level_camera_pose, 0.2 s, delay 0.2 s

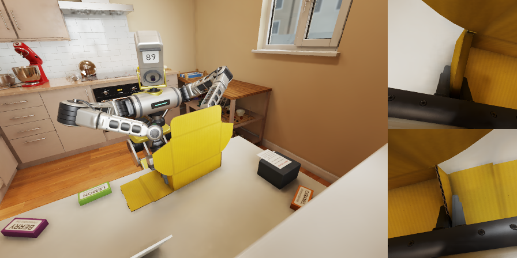R -125 510 542, 18 95 -27, -83 0 -56, 2. L 71 507 687, 19 95 -26, -82 1 -57, 10. Base. Camera 1309, -2 45 89, 100 3 0
R469627386518595473417500444002 L518627422519595474418501443010 B500500500

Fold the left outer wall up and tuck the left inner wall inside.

R469629385519594473417500444000 L518627422520594473418501443008
